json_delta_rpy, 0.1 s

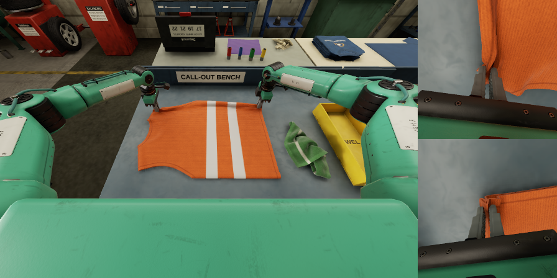R 741 -289 834, 5 1 -100, -100 0 -5, 8. L 713 297 830, 4 1 -100, -100 0 -4, 7. Base. Head 0 56. Camera 128 0 1397, 55 0 -83, 0 -100 0

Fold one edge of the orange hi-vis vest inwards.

{"right": {"position": {"x": -6.1, "y": -0.3, "z": 4.4}, "rotation": {"roll": 0.0, "pitch": -0.9, "yaw": 0.0}, "grip": 0.05}, "left": {"position": {"x": -4.4, "y": 0.4, "z": 3.6}, "rotation": {"roll": 0.1, "pitch": -0.9, "yaw": 0.0}, "grip": 0.00}}
